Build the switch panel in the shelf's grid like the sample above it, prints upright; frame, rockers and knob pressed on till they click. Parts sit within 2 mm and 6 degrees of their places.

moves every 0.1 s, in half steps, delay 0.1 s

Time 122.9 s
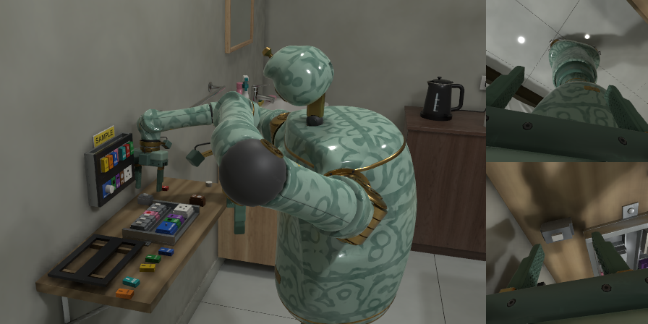C520 R426667632495599484595499468066e501604649 L499616482500600500484500599110e507563410

hold
hold
hold
hold
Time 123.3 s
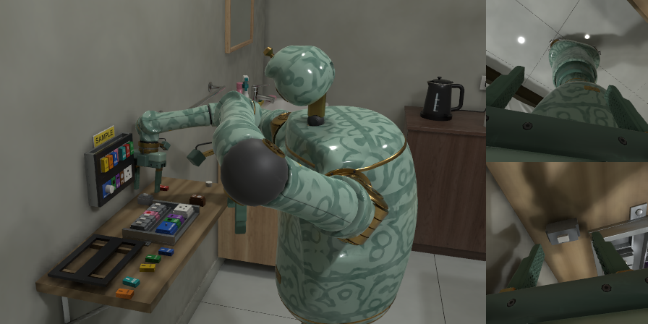C520 R425668632494599484595500468066e499604648 L499616482500600500484500599110e507563410

hold
R502508500
R500518502
R500522502
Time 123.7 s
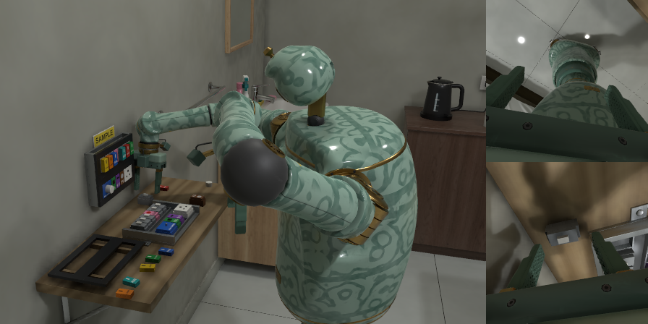C520 R425669632494599484595500468066e499604648 L500616482500600500484500599110e507563410

R502520500
R502514500
R500508500500500500464
hold
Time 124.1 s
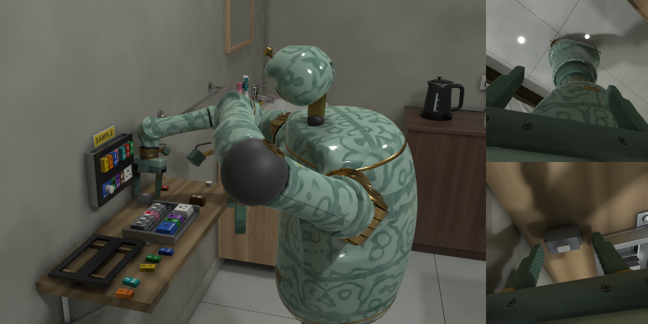C520 R425673633494599484595500468066e499605648 L500616482500600500484500599110e507563410

hold
hold
R502496500
R502484500
R502464498
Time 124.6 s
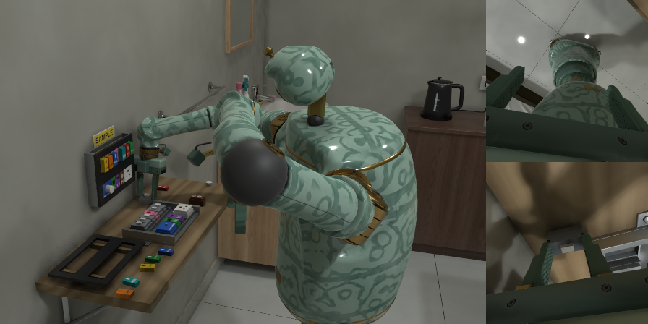C520 R425673633494599484595500468041e499606648 L500616482500600500484500599110e507563410

R513442492
R532430483502498500500
R568448460500496500500
R597474437500494498500
